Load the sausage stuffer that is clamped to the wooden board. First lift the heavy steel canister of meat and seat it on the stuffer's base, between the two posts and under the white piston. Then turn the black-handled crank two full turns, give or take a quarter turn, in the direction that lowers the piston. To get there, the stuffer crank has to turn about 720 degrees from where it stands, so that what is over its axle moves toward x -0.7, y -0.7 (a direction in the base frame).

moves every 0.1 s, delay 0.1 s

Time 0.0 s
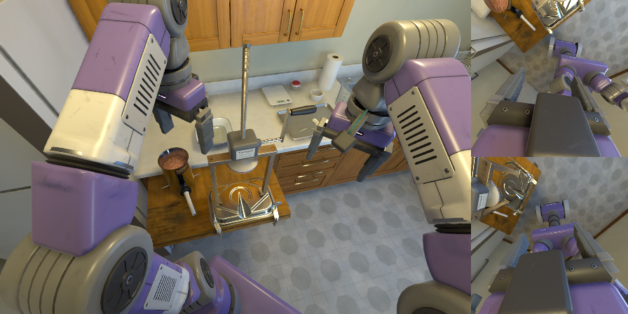C552 R549590311500600500585500447094e554564244 L472579320500600500585500447094e460560257

hold
R496505501501499500500 L498505503500501500500
R489512503501498500496 L496512507500502500494
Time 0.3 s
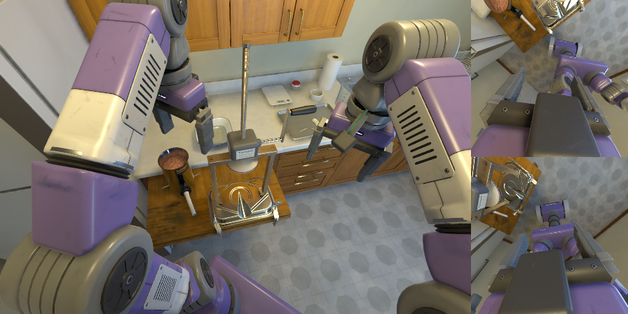C552 R549590311500600500585500447094e554564244 L472579320500600500585500447094e460560257

R479522506502496501500 L492521512500503500500
R470531509504494501497 L488530517500504499495
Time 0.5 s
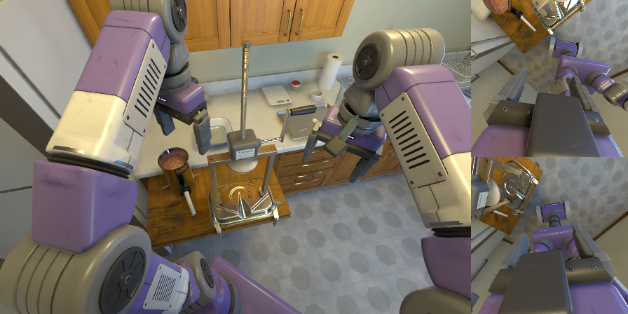C552 R546594312500600501586501449090e553564243 L471583322500600500584500445088e460560257

R466536511505493501500 L486536521499505499500
R464537511505492501497 L485539522499506500496
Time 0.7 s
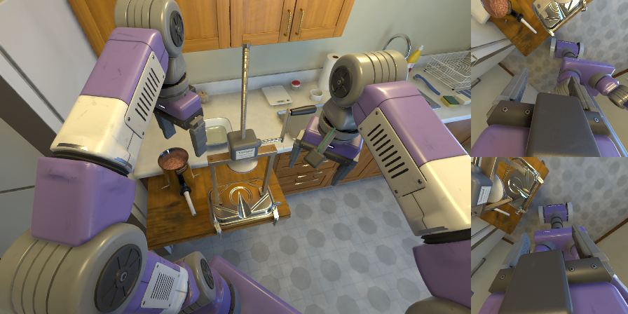C552 R539601314499600504588503453087e553563241 L468590326501600500582499443083e458560257

R464539511505492502500 L485540523500506500500
R465539511505492502497 L485539523500506500495
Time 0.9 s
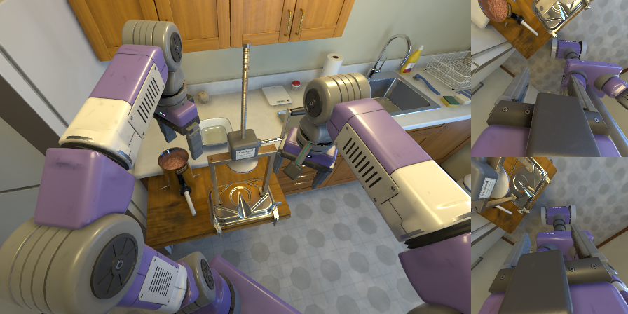C552 R531609316498600508591505459084e552563240 L465599331501600499579499439079e457560259

R465539512505492501500 L484539523500506500500
R465540512505492501497 L484540523500506499495
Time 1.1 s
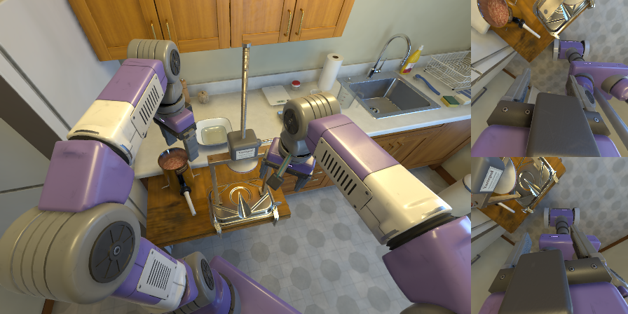C552 R524618319496599511593508464081e551563241 L462607336501600498576498435074e455560262

R465540512505492502500 L484540523500505499500
R466540512505492502497 L485540523500505500496
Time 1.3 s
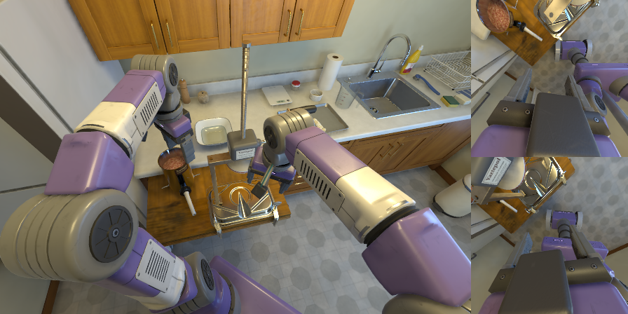C552 R516627321495599514595509470078e549564243 L458616341501600498573497432069e453561266

R467540513505492502500 L485539523500506500500
R467541513505492502496 L485539523500506500495
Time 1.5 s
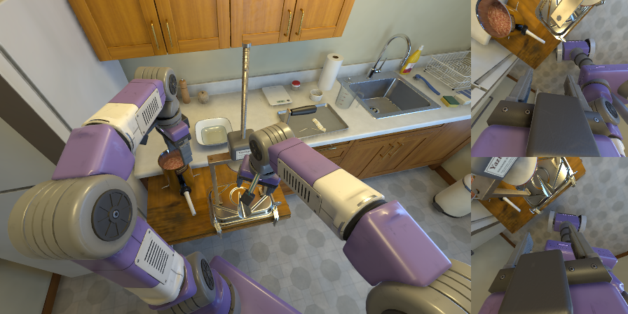C552 R509636324493598517597511476075e546565246 L455625346501600497570497429065e451561271

R467541513506492501500 L485540523500506500500
R467541513506492501497 L485540523500506500496
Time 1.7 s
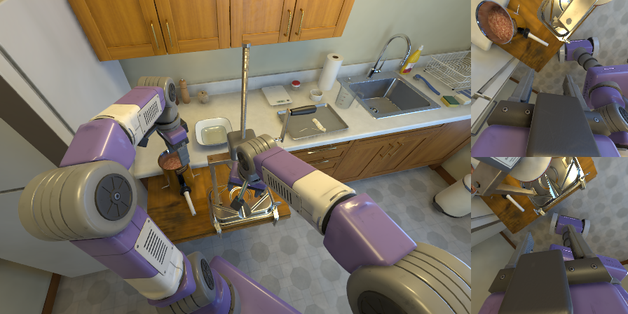C552 R501645326490597520598513483071e543566250 L452633351501600497567497426060e449563277

R468541514505492502500 L485539522500506499500
R469542514505491502497 L485539523500505499495
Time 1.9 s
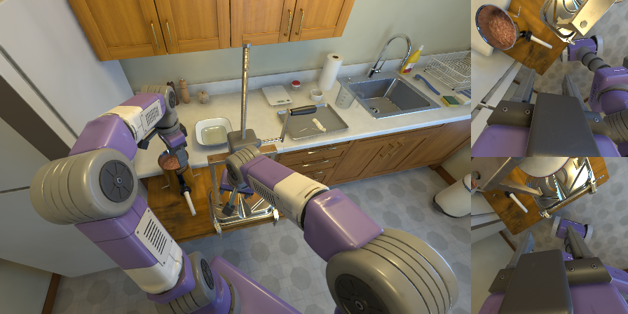C552 R494653329488596524598515489068e539568255 L448642356502600496563496423056e446565283

R469542514506491501500 L484540523500505500500
R469542514506492501496 L484540523501506500496
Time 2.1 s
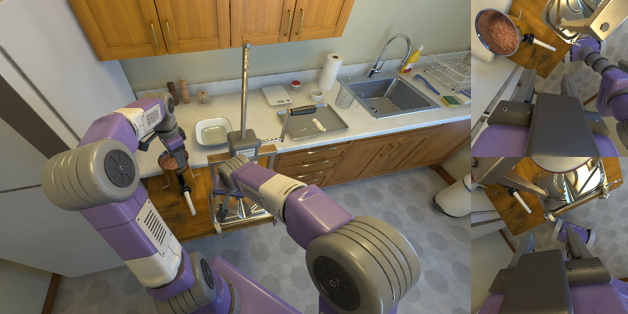C552 R487663332485595526599516497065e535572260 L445651361502600496561495421051e444568290

R469542515506492502500 L485540523501506500500e485521529
R470542515506491502497 L485539523500506500495
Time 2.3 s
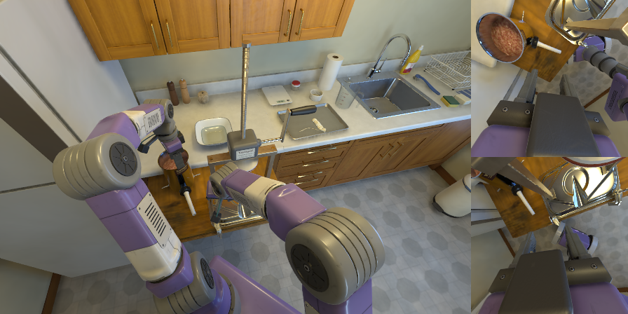C552 R481672335483594529599517503061e530576265 L442660365502600496557496418047e441572297

R471543515505491501500 L485539523500506500500
R471543516505492501497 L485540523500506500496
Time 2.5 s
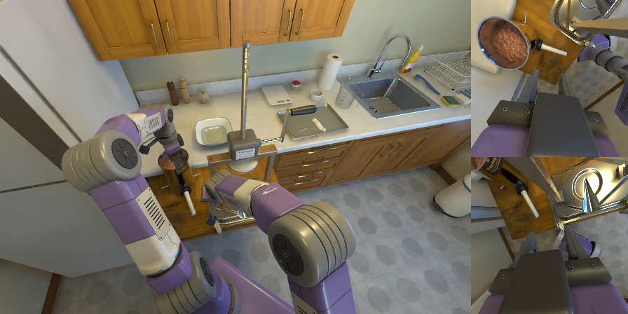C552 R474681338480593531598518511058e525581270 L438668371502600495553495415042e438577304

R471543516506492502500 L485539522500505499500
R472543516506491502496 L485537521500505499500
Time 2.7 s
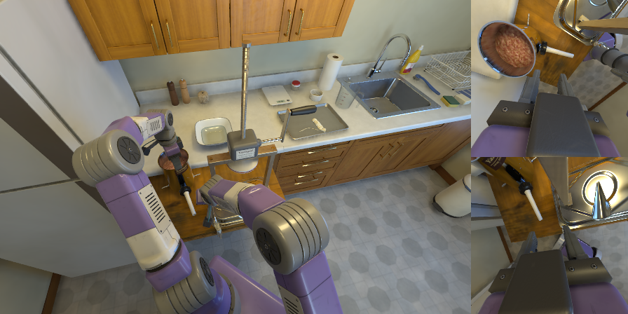C552 R468690341477591533597518517055e519588275 L435677375502600495549494413038e435583310

R473543516506491501500 L488531518500504500500
R473544516506491501497 L492524513500503500500
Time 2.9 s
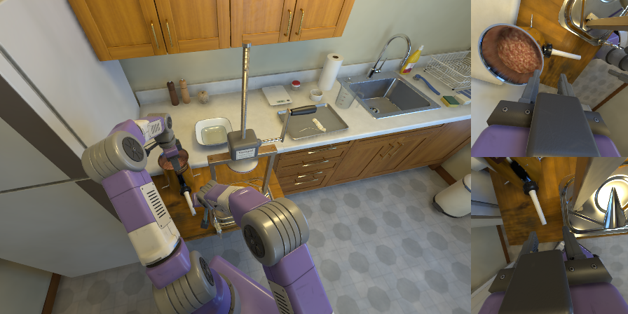C552 R462700344474590535595518524051e515596279 L432685380503600494546494411038e433590316

R473543516506491502500 L495514508501502500500
R474542516506492502500 L497505503501501500497
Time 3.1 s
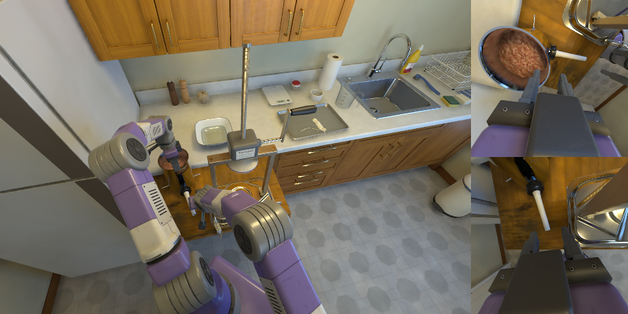C552 R455710347470588537593518531048e510605283 L430689382503600494544493410038e432595319

R479536514505493501500 L500500500
R485528510504495501500
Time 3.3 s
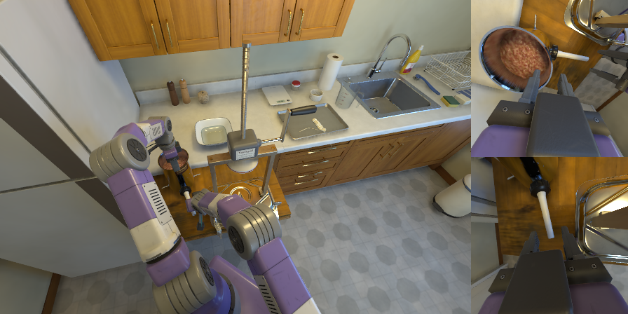C552 R450719350467586538591518538048e507615286 L430690383503600495543494410037e431596320

R491516507503497501500
R497506504
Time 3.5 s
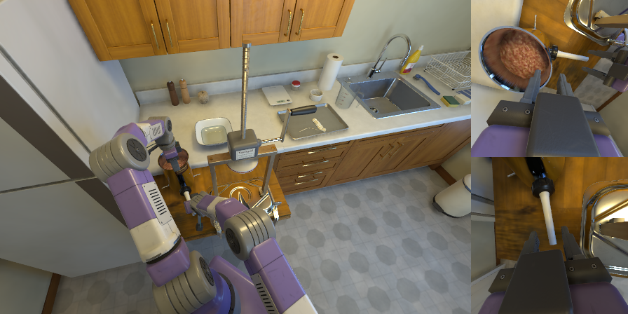C552 R447724352465585539589518541048e505623287 L430690383503600495543494410035e431596320

hold
hold
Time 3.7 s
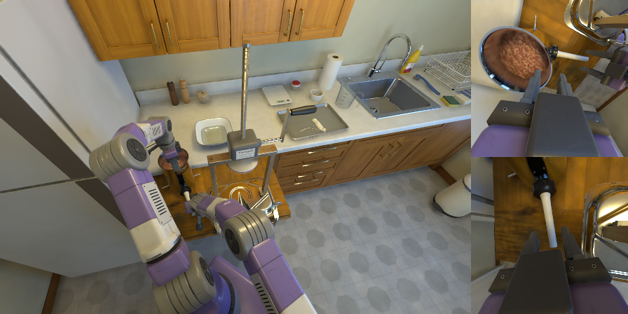C552 R446724353465585540589517542048e505625287 L430690383503600495543494410035e431596320

hold
hold
R498505503500500500496 L500507500
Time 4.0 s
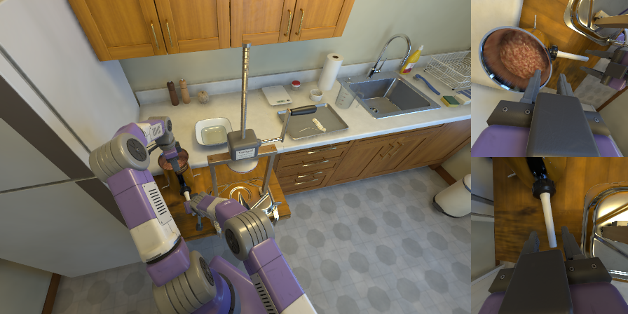C552 R447724353465585540589517542048e505625287 L430690383503600495543494410035e431596320

R495511505500500500491 L500515499499500501494
R493517508 L500523499
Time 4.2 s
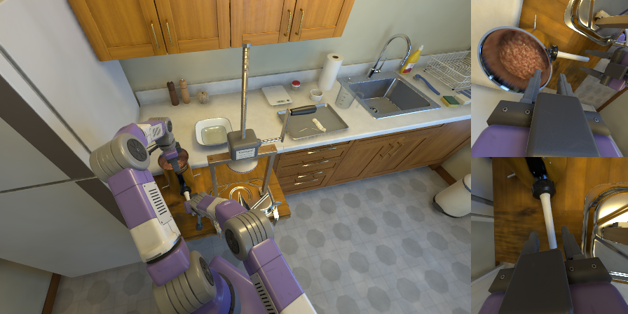C552 R446726354465585540589517542048e505626288 L430692383503600495544494410035e431596320

R491519510500499500493 L500527499500500500491
R492518509 L501527499
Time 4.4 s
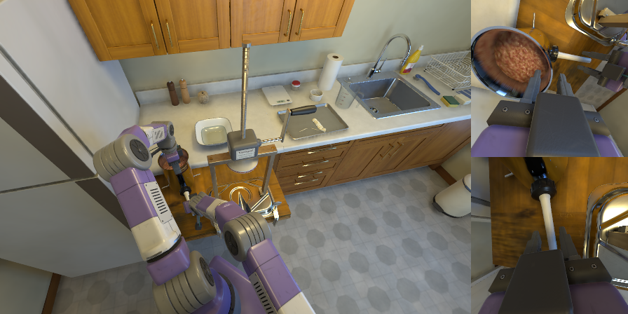C552 R444730355465585539589517542036e504632288 L430697382502600494543494410035e431598322

R493515508 L501523499500500500494
R494512507 L501518499
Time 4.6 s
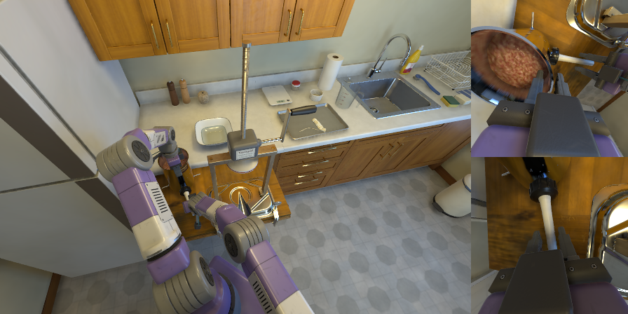C552 R443733357465585539589517542036e504639288 L431703382503600494543494410024e431601323

R496510505 L500514499
R498506503 L500508499
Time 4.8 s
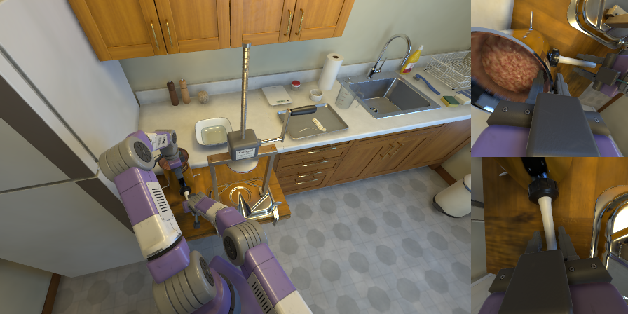C552 R441736359465585539589517542036e503644288 L431706382502600494543494410024e430604325

hold
L500500500
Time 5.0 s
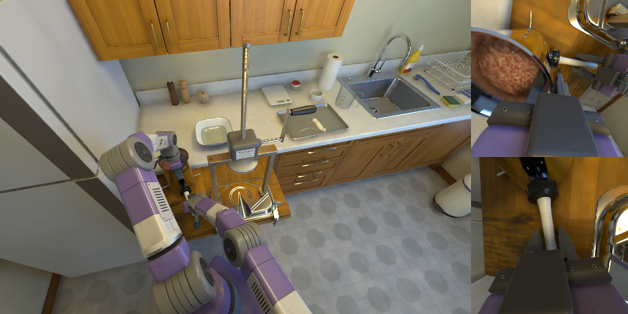C552 R441737359465585539589517542036e503647288 L431708382502600494543494410024e430605325

R500500500500500500464 L500500500500500500476
hold
hold
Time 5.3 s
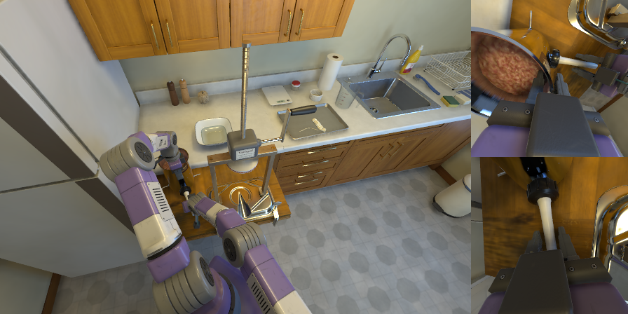C552 R441737359465585539589517542036e503647288 L431708382502600494543494410024e430605325

hold
hold
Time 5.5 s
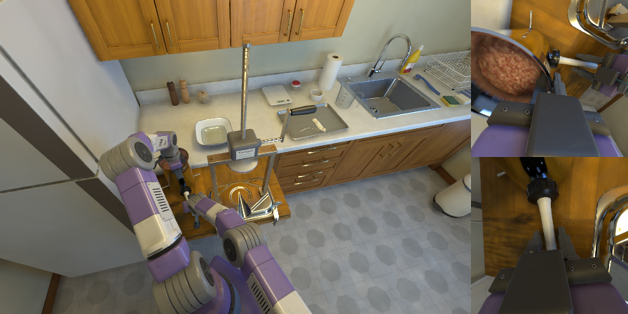C552 R441737359465585539589517542036e503648288 L430708382502600494543494410010e430605325

hold
R499499499
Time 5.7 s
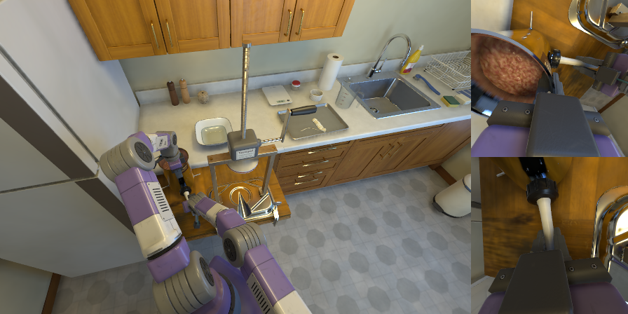C552 R441737359465585539589517542019e503648287 L430708382502600494542494410008e430605325

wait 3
R499496500 L501498498
R499492500 L501496498
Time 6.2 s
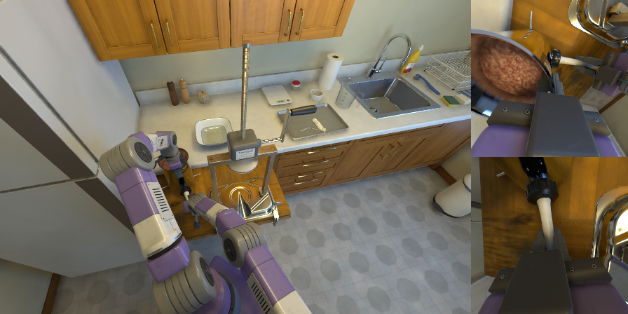C552 R441737359465585539589517542019e503648287 L430708382502600495542494409008e430605325

R498486501 L501493497
R498481502 L502490497
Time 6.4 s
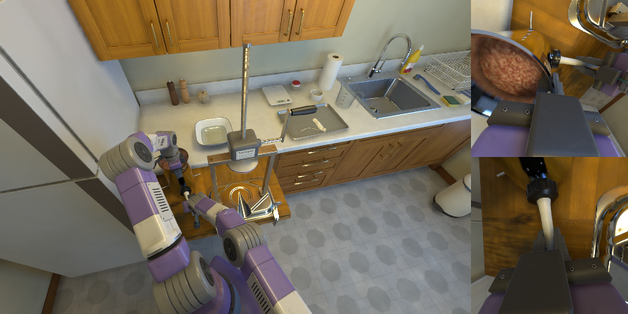C552 R441737359465585539589517542019e503647287 L430708382502600494542494409008e430604324

R498479503 L502487496
R498477505 L503484497
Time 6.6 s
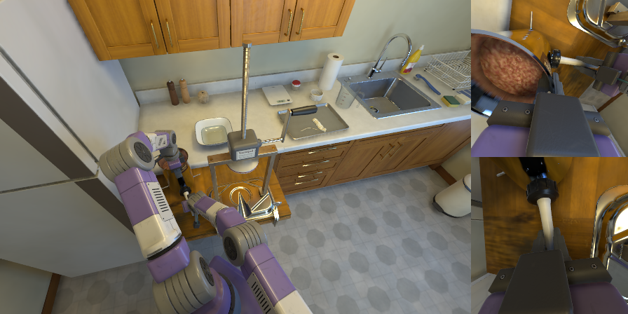C552 R442735357466587537589517542018e504645287 L430707381503600492542492410008e431605324

R498475506 L503480497
R498474506 L504479497
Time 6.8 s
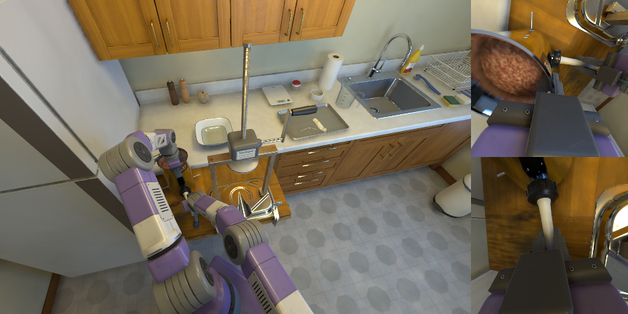C552 R442733357466587536589517543018e504642287 L430705381503600491543491410008e431604324

R497475506 L504480496
R497477506 L504481497
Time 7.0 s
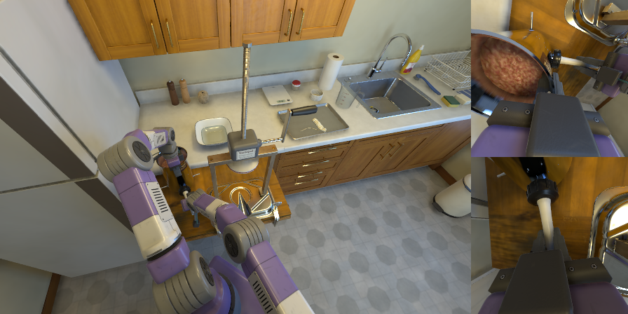C552 R442730356466587536589517543018e504639288 L430703380504600491543491410008e431602323

R497479507 L503483497
R497481507 L504485497
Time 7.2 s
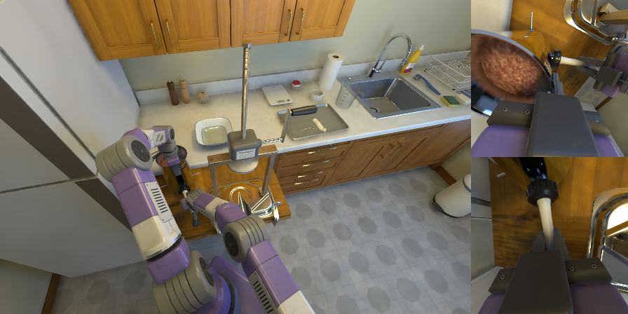C552 R442728356466587536589517543018e505636288 L430700380503600491543491410008e431600322

R497484506
hold
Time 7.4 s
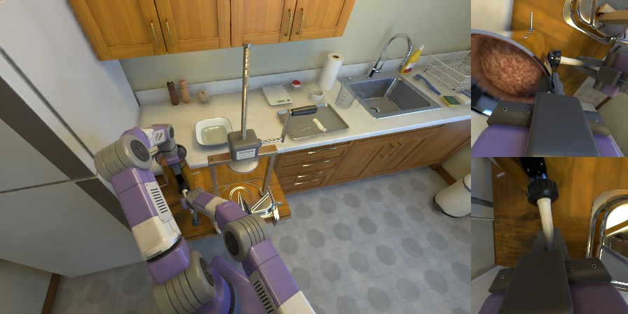C552 R442727356466587536589517543018e505635287 L431699380503600491542491410008e431600321

hold
L503492499
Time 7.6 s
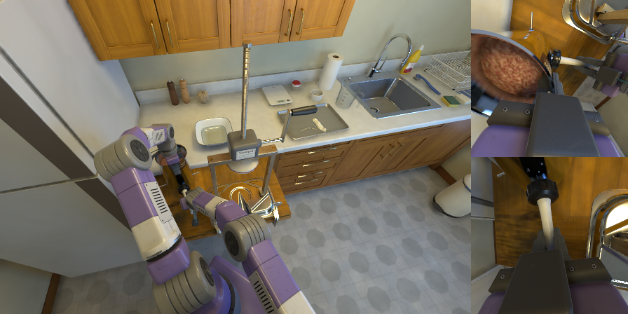C552 R442726356466587536589517543018e505635288 L431698380503600491542491410008e431599321

R498486507 L503491498
R501482504505500503500 L506486493504498501500
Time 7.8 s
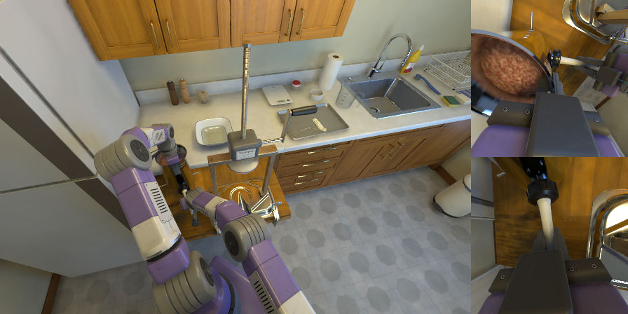C552 R442726356466587536589517542018e505635287 L431699380503600491542490410008e431599321

R504476500506499503500 L508480488505497502500
R508470493506497503500 L512473480506495502500
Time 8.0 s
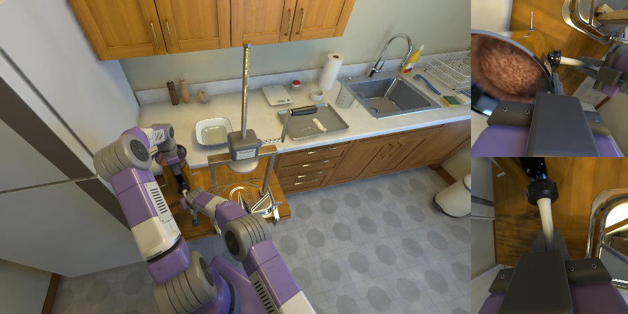C552 R443726355466587536589517543018e505633287 L431698379504600491543491410008e432598320

R513466487506496503500 L515469473505493502500
R518465481506494503500 L519467467505492502500
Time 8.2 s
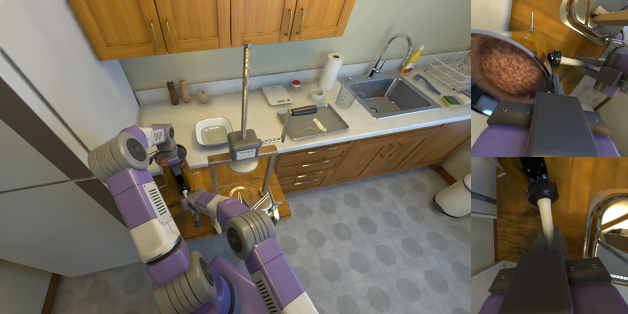C552 R445722352464586536587517546018e507626287 L433694376503600493545493411008e432593317

R521467479506493503500 L522469464505490502500
R522470476505491502500 L523473461504489502500
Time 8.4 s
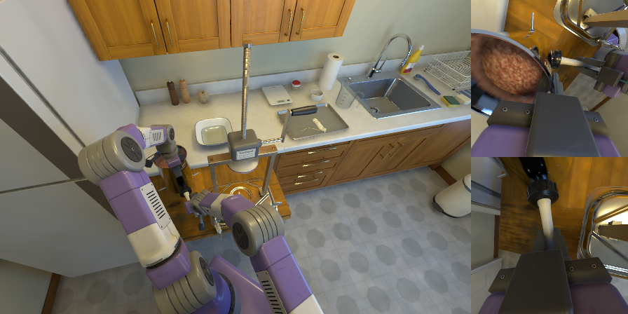C552 R449717347461585536585517551018e511616287 L436689370503600495550494414008e434586311

R523473475504490502500 L523476461503489502500
R523475475503490502500 L524478461502488502500
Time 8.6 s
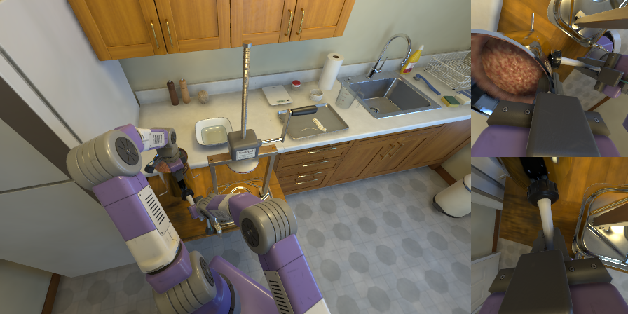C552 R455713341458584534580517557018e516608286 L440684362503600497557496418008e437579305

R523477476503490502500 L524479461502488502500
R523478476503490502500 L524481461502488503500
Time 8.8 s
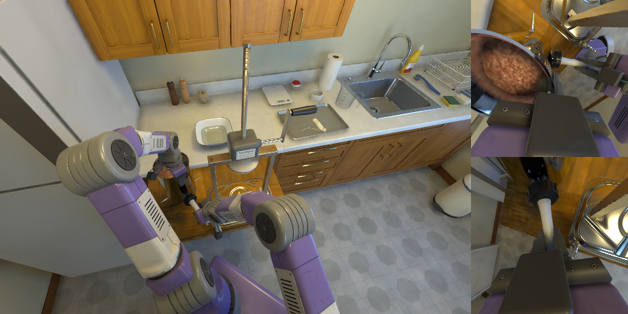C552 R461710334456584530575517564018e524602285 L444681354503600497564495423008e439574298

R523478477503490502500 L525481462502488503500
R525479479503488502500 L526482463502486503500
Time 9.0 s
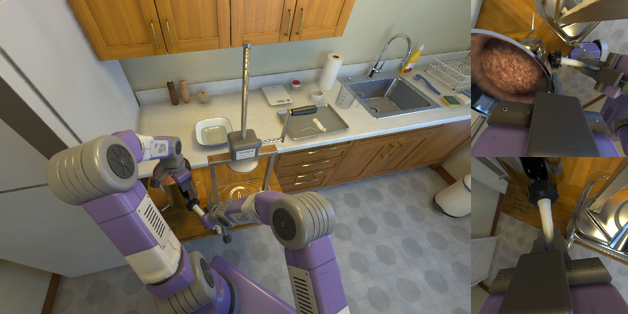C552 R467707328453584526569517570018e531598285 L449678346504600497570496429008e442569292

R527481482503486503500 L528483465502485503500
R528483486503485503500 L530485469502484503500
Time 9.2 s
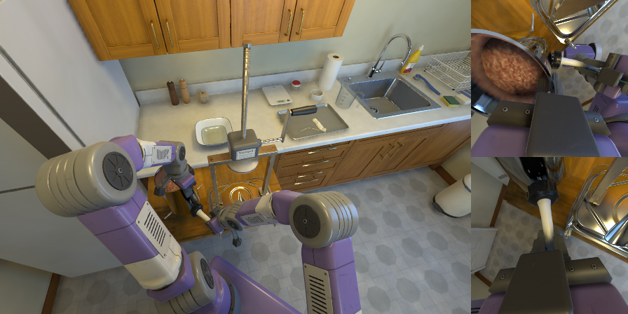C552 R473704323451584521562517576018e542596285 L453676339504600497577496436008e445566286

R529484491503485503500e568520496 L531486473502483503500
R529486495503485503500e567529493 L532488477502483503500e514492476
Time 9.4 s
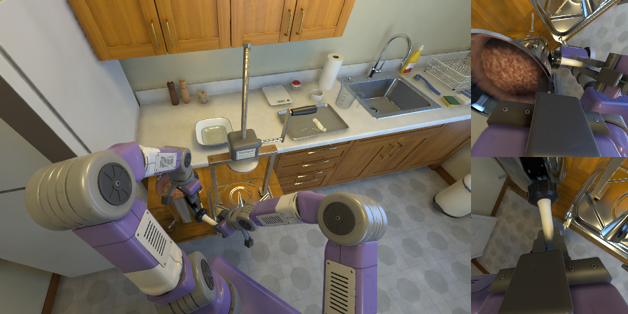C552 R480702319448584515552518583018e557599285 L459674333504600498584496446008e447564280

R531487498503485503500 L535490480502484503500
R534488497503490503500 L539491483502488503500
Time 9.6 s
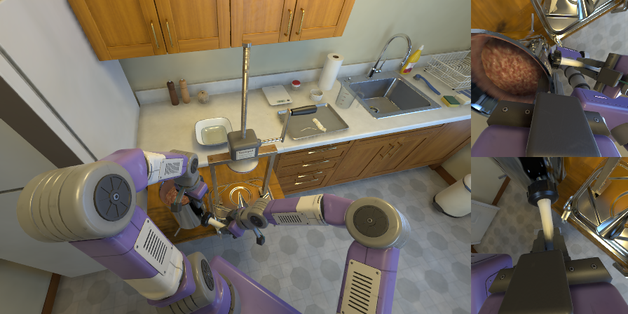C552 R488701316447584508542518589018e572606284 L465672328504600498590496457008e449562275

R536488494503495503500 L544491484502493503500
R536488491503501503500 L546491486501499503500
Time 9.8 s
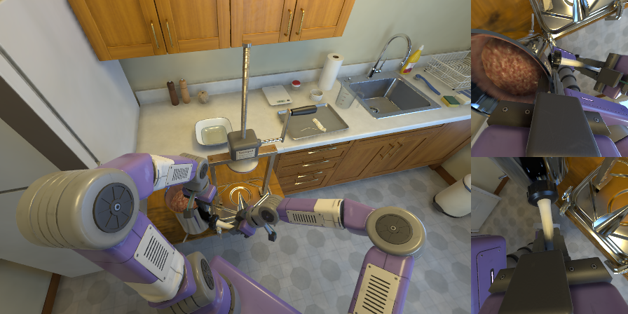C552 R496700315446584503533518593018e583612280 L473672324504600499594496466008e451562273

R535489488503506503500 L546492487501504503500
R534490488503510503500 L546493489501509502500
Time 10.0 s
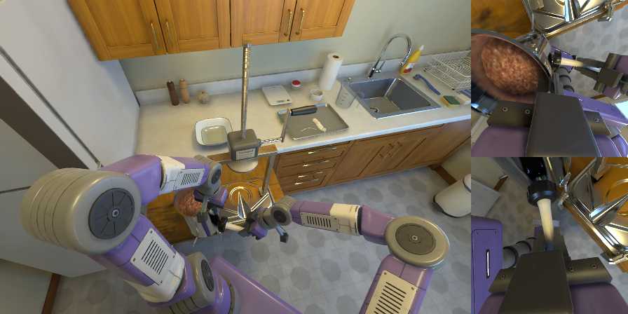C552 R506699313446584502532518593018e590612275 L482671322503600499594496467008e451562274

R533491488503512503500 L546494490501511502500
R531494488503514503500 L545497492501513503500
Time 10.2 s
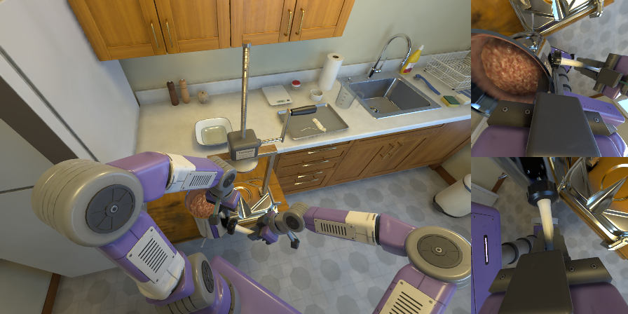C552 R514699310447584506538517591018e596608268 L491670320504600499592496461008e451562278

R528498490502516503500 L543501494501515503500
R522504493502518503500 L538506498502516502500
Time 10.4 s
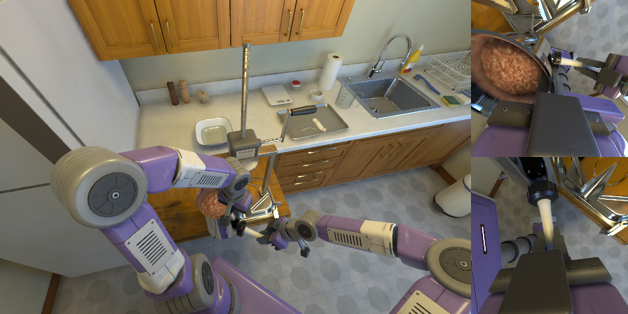C552 R522699306447584512546516587018e599604261 L500670319503600499588496452008e450565286

R516508496502518502500 L532510500502517502500
R508511499502518502500 L526513503501517502500e511523545
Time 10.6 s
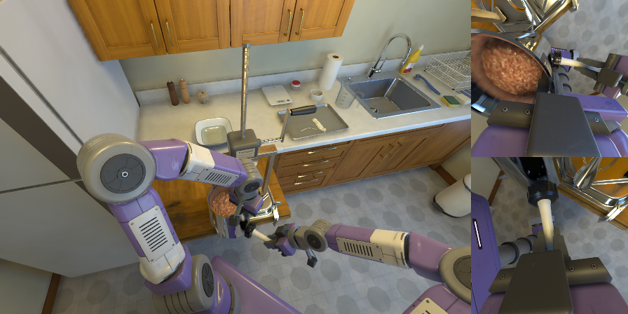C552 R528701304449584518557517581018e599600258 L508673319504600498581496442008e450568296

R502513502503517503500 L520515505502516502500e512523539
R496514506503517503500 L515516507502516502500
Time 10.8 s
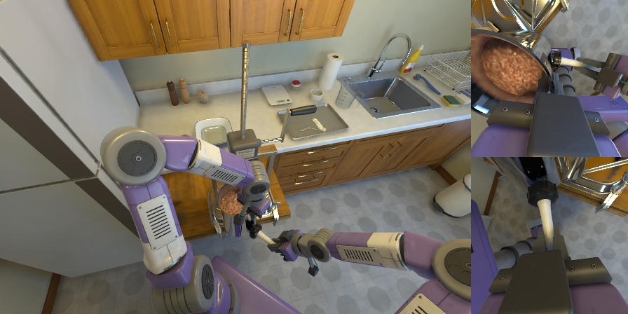C552 R531705302452584525567517572018e591594261 L513677320504600498573496432008e452574306

R493515509503517502500 L511517508503516502500
R489515513504517502500 L508517510503517502500
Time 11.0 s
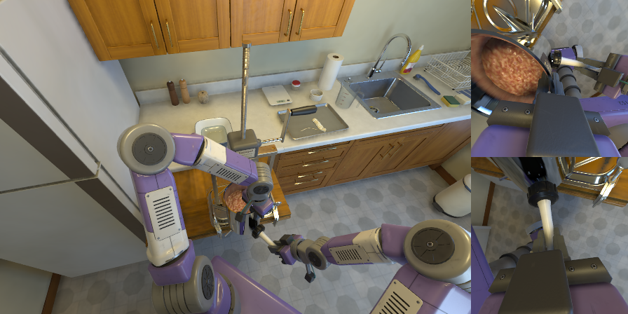C552 R532710302455584531576517563018e581591267 L516682322503600497564495423008e454579314

R485515516505517502500 L503516512504517502500
R479515520505517502500 L497515514504516502500
